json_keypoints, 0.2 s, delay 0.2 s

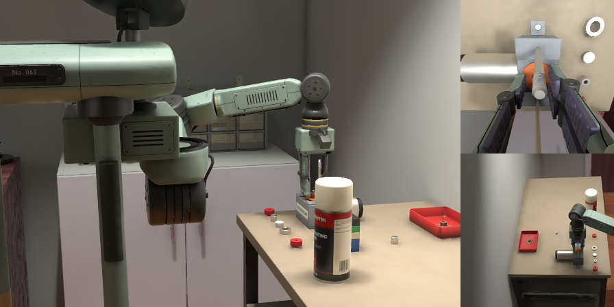R 596 245 90, 0 0 -100, -100 -1 0, 28. Base. Camera 93 -1206 486, 20 96 -20, 98 -20 -1
{"arm": {"points": [596.2, 245.2, 210.0, 620.4, 245.2, 90.0, 572.0, 244.8, 90.0]}, "base": [0.0, 0.0, 0.000]}

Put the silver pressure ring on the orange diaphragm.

{"arm": {"points": [557.4, 243.0, 244.1, 588.9, 243.2, 124.1, 525.9, 242.6, 124.1]}}
